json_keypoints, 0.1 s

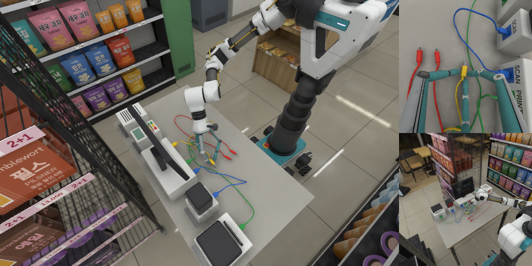R 590 -19 18, 15 52 -84, 96 -28 0, 20, tips 0 -23 199, 9 6 199, -13 7 198. Base. Camera 831 341 801, -30 -52 -80, -82 56 -6
{"arm": {"points": [571.3, -82.0, 118.8, 570.6, -13.9, 18.1, 608.6, -25.0, 18.0], "thumb": [0.0, -22.6, 198.6], "index": [8.9, 6.4, 198.6], "middle": [-13.0, 7.5, 197.9]}, "base": [0.0, 0.0, 0.000]}

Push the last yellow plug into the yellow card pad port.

{"arm": {"points": [571.2, -82.7, 115.2, 569.4, -14.3, 14.4, 609.6, -26.1, 14.3], "thumb": [0.0, -22.0, 199.1], "index": [13.1, 7.8, 199.1], "middle": [-13.7, 7.7, 199.3]}}
